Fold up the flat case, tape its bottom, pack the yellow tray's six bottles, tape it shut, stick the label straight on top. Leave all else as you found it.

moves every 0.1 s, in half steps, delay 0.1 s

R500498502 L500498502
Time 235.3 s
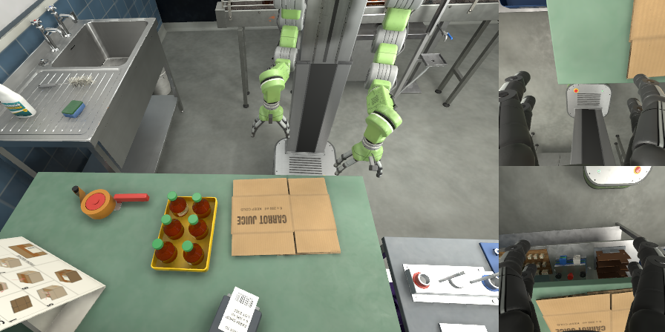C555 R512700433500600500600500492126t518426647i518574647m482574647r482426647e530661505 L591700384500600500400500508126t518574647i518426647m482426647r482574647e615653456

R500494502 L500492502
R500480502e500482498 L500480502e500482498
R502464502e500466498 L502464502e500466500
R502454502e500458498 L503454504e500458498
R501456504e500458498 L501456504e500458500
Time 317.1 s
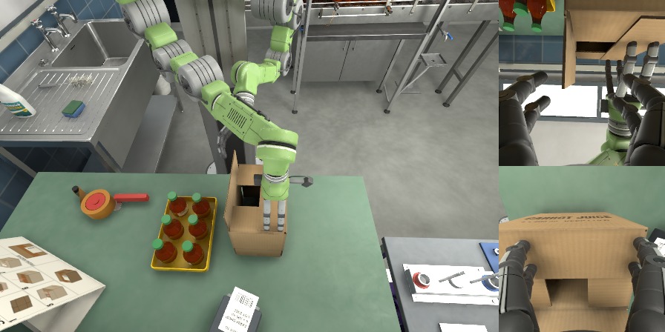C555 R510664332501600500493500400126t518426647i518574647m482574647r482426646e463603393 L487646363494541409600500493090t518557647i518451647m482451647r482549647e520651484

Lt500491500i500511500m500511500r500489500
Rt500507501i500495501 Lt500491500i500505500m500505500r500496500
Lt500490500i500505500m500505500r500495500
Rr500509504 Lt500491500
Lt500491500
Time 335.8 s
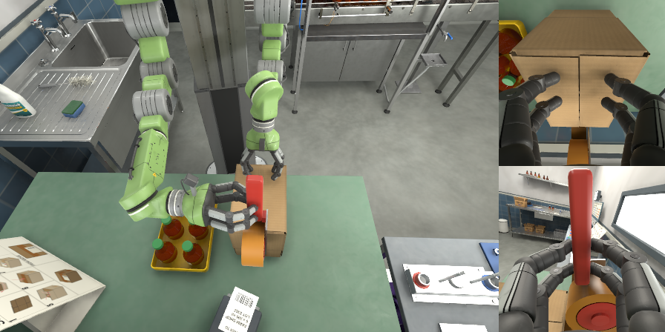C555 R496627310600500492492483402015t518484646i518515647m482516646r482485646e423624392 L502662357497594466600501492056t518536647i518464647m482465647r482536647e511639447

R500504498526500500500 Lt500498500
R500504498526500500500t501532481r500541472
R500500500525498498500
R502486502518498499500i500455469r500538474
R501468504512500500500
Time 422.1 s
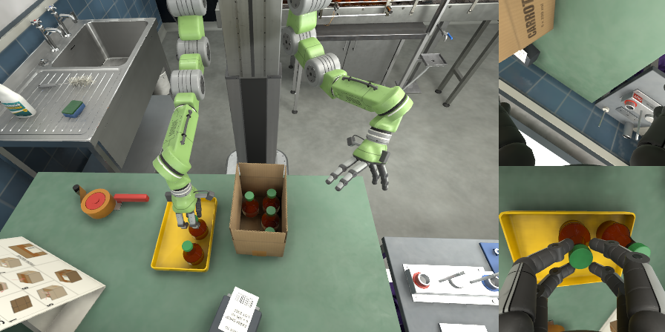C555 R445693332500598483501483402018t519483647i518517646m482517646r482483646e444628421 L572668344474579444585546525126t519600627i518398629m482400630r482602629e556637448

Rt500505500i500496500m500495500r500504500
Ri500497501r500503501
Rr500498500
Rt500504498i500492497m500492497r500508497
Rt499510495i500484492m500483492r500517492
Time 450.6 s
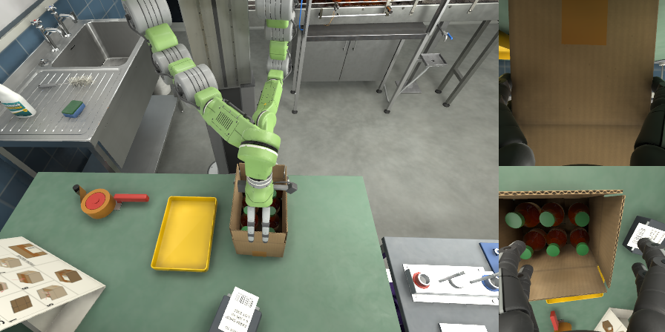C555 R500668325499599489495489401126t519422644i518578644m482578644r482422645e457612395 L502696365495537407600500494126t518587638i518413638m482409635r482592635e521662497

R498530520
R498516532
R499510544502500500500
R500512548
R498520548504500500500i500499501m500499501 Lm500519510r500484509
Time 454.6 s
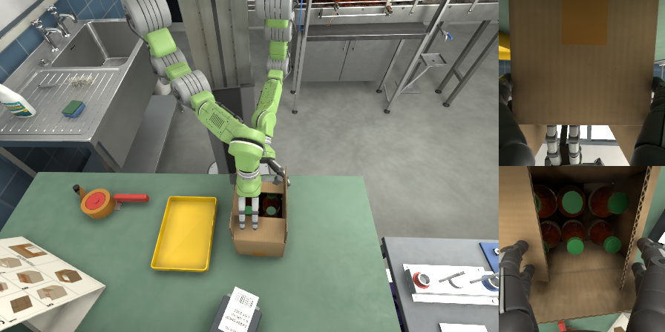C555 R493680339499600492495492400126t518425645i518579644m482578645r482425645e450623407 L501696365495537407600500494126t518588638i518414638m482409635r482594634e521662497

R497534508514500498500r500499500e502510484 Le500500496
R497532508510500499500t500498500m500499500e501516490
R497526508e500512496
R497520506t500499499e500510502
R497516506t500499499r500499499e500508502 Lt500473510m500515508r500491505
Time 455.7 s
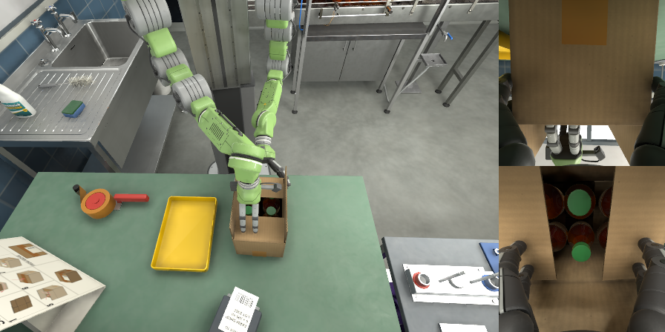C555 R493685340500600499495499400126t518422645i518579644m482578644r482422644e450624404 L501696365495537407600500494126t518588638i518414638m482409635r482593634e521662497

Rm500498501 Lt500493503i500507503m500504502r500498501
Rt500499499 Lt500501500i500499500m500499500r500501500
L498498500t500501499i500499499m500499499r500501499
Ri500498501 Lt500501499i500498499m500499500r500502500
Rm500498501 Lt500502498i500498498m500498499r500502499
Ri500498501 Lt500507494i500492496m500494497r500506497
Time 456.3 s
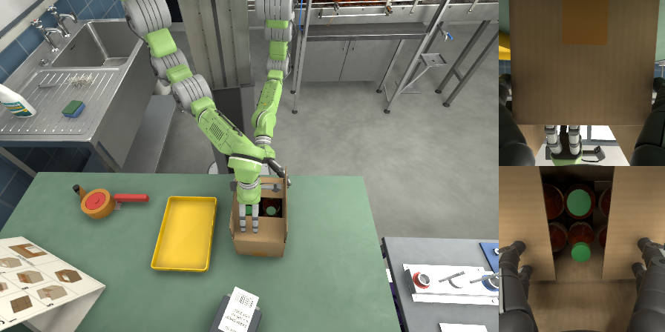C555 R493685340500600499495499400126t518421644i518578644m482578644r482421644e450625404 L501696365495537407600500494126t518591636i518411637m482405633r482598632e521662497

Lt500512489i500487492m500491494r500506496
Lt500509492i500489493r500505496
Rt500500501 Lm500497498r500501499
Ri500498501r500500501
Rt500501501m500498501r500501501
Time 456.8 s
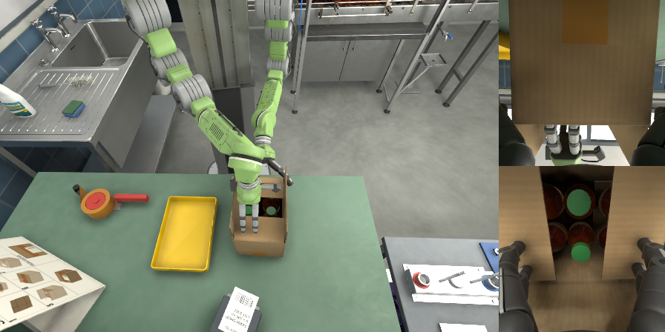C555 R493685339500600499495499400126t518421644i518578644m482578644r482421644e450624404 L501696364495537407600500495126t518601627i518398629m482397628r482603628e521662497

hold
L500500504
L500494504
Rr500501500 L500464504
L498434502
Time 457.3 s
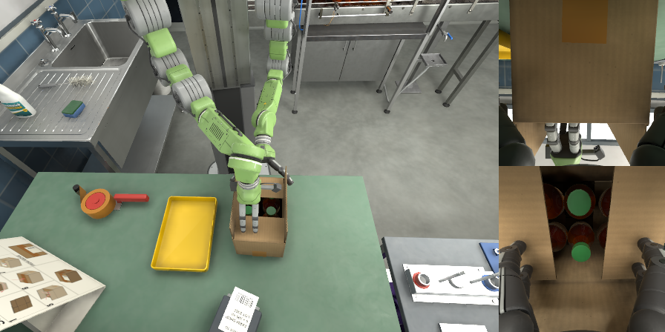C555 R493685340500600499495499400126t518422645i518578644m482578644r482421644e450624404 L502693365495537407600500495126t518601627i518398629m482397628r482603628e522661498

L498422498504500500500
L497420490508500499500
L497422475514500500500
L494428467518500498500
L489450477516502498500
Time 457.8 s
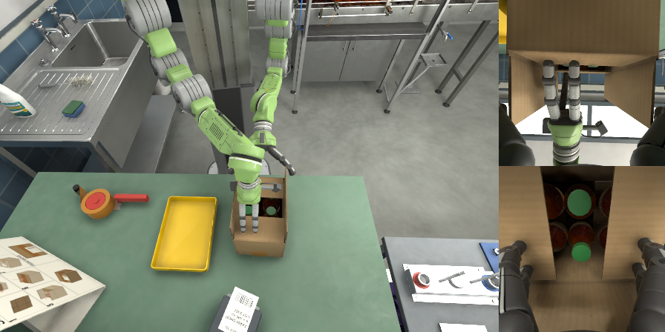C555 R493685340500600499495499400126t518422645i518578644m482578644r482422644e450624404 L501673361495546411600500495126t518601627i518398629m482397628r482603628e519661490

Rr500501501 L481474490
Rt500501500 L468490498504500500500
Rr500502501 L457496503
Ri500498500 L455502505
L455510503
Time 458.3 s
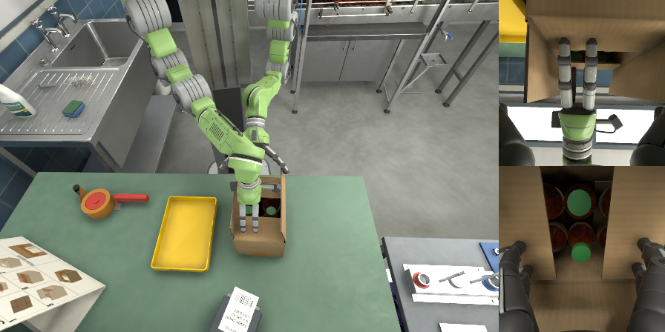C555 R493685340500600499495499400126t518422644i518578645m482578644r482422644e450625404 L493670360495550414600500494126t519601627i518398629m482397628r482603628e520661483

Rt500501500 L458518501
L464522500
Ri500498501r500502500 L472528501
L478532501
L482536502
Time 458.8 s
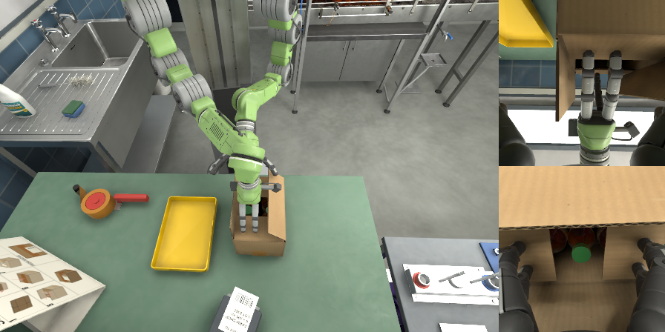C555 R493685340500600499495499400126t518422644i518578644m482578644r482422644e450624404 L486675360496550413600499494126t517602627i518398629m482397628r482603628e522662481

R498504504r500502501 L488538501t502499500
R497486494502502500500t500501501i500500501m500497502r500499500 L494536499
R496464483t500505502i500495502m500492503r500505502 L500534500
R505450474t500509504i500490504m500487504r500511504 L502526500t503500500
R519450474t500499500i500501500m500502499r500500501 L504520502
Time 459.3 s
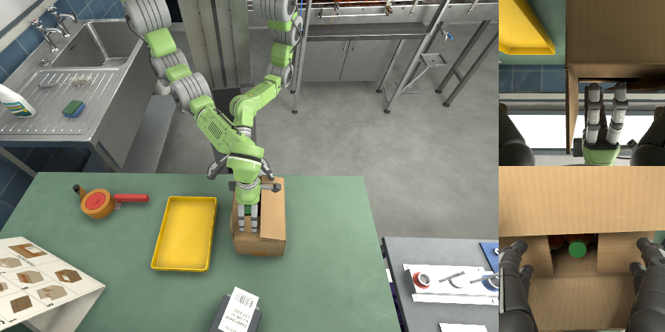C555 R493679336500600500494500400126t518426646i518574646m482571647r482426645e451619401 L484681360496550414600498494126t517600627i518398629m482397628r482603628e522663481

R546468481r500496499 Lt503501500
R572492488m500509497e548472471 L504510504t504501500e501498506
R575516493 L505492509497500506500
R563532497 L504474517495500505500t502497502i500503502m500504502r500496502
R538538502 L503462523493500505500t500491508i500510506m500510506r500490506
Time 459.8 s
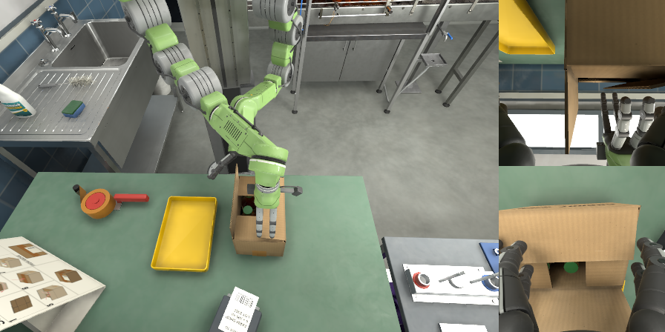C555 R510679332499600500494500400126t518422645i518578645m482579644r482422644e462611394 L485678362495548413600499494126t519600628i518400630m482400630r482600630e523662483

R515540506 L501454524492500503500t499488510i500513508m500513508r500487508
R501538506 L498452520490500501500t499488509i500513508m500513508r500487508
R498532504m500497501 L499458512490500501500t500487509i500511508m500512508r500488508
R498524502 L502470504492500501500t500488508i500512508m500512508r500488508
R498522504m500496501r500502501 L502480498494500501500t500490506i500512507m500511507r500489507
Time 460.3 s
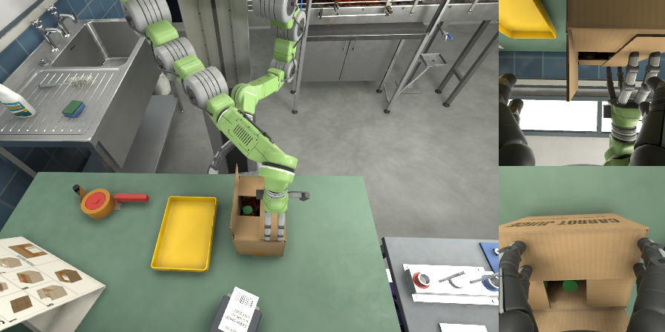C555 R511684333500600500495500400126t518421644i518578645m482579644r482420644e464611393 L485668365495542409600500494126t518583641i518416641m482416641r482584641e526660487

R498522504 L504490496t500491505i500513506m500511506r500489506
Rr500503501 L505494495t500492503i500512503m500511504r500489504
Rm500497502 L502498496t500494502i500509502m500511502r500489502
R497522506t501503501i500500499m500497502r500504502 Lt500495501i500511501m500511501r500489501
Lt500495500i500513500m500512500r500488500
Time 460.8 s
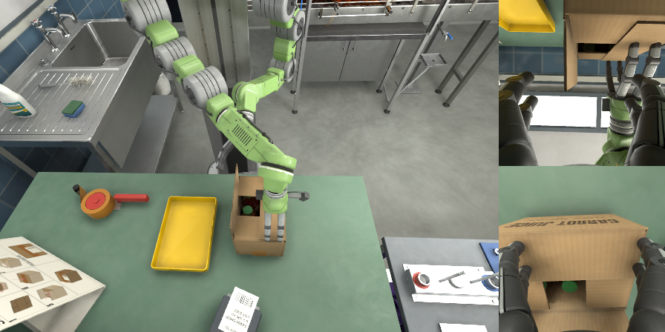C555 R511684332500600499495500400126t518420644i518578645m482579644r482420643e464611393 L486666365495540409600500494122t518571647i518433647m482433647r482567647e525660487

Rt501504501r500505502 Lt500494500i500512500m500512500r500488500
Rt501504502m500496502 Lt500491500i500511500m500511500r500489500
Rr500505502 Lt500490500i500512500m500512500r500488500
Rt501505503r500506503 Lt500491500i500512500m500512500r500488500
Ri500500501m500495502 Lt500491500i500512500m500512500r500488500
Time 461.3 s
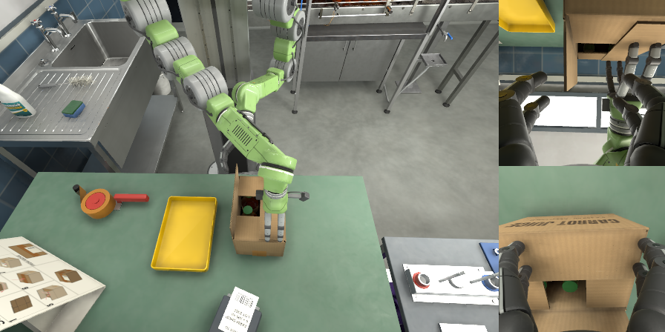C555 R511684333500600500495500400126t518421644i518578643m482579644r482421644e464611393 L486666365495540409600500494090t518558647i518452647m482451647r482549647e525660487

Lt500491500i500512500m500512500r500488500
Rm500494502 Lt500491500i500505500m500505500r500495500
Rt500505502r500506503 Lt500491500i500505500m500505500r500495500
Lt500490500i500503500m500504500r500496500
Rt500506502i500499501m500494503r500507503 Lt500490500
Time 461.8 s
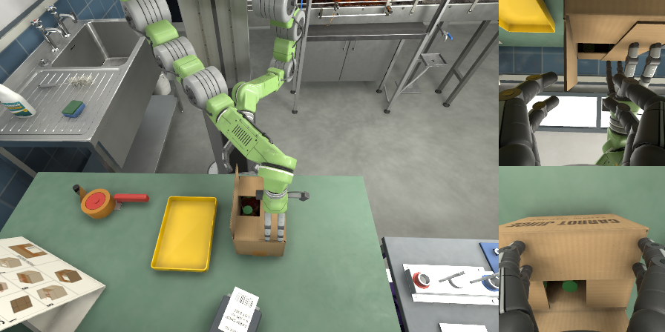C555 R511684333500600500495500400126t518421644i518579644m482579644r482421644e464611393 L486666365495540409600500494066t518544647i518462647m482462647r482538647e525660487

Lt500499500i500504500m500504500r500496500
Rt501506502 Lt500494499i500512498m500513498r500487498
Lt500499500i500501500m500501500r500499500
Lt500491499i500508499m500508499r500492499
Rt501506503m500493503 Lt500499500i500494501m500494501r500506501
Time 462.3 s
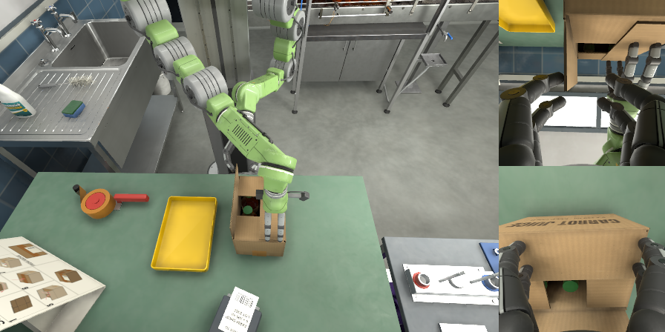C555 R511684333500600500495500400126t518421644i518579644m482579644r482421644e464611393 L486666365495540409600500494049t518535646i518470646m482470646r482530646e525660487

Ri500498501
hold
hold
Rm500493503r500507503
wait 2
Rt500507502i500497500 L502502496
Rr500508502
